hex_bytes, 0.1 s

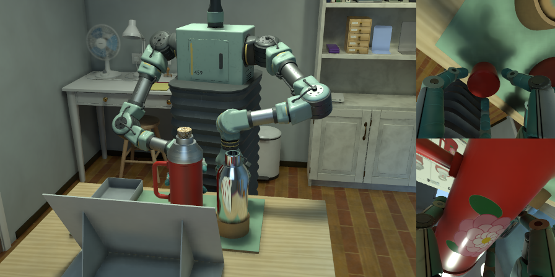R -58 654 1297, 15 0 -99, 99 0 15, 106, tips 0 -80 145, 35 36 146, -37 36 149. L 65 716 1367, 0 100 0, -42 0 -91, 72, tips 0 41 146, 37 -22 146, -41 -25 146. Base. Camera 778, 0 36 93, 100 1 0

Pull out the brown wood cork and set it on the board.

8008008008008008005C48008008008008008008008008007FF7FD6BC80080080074680080080080080080081E816801800800800
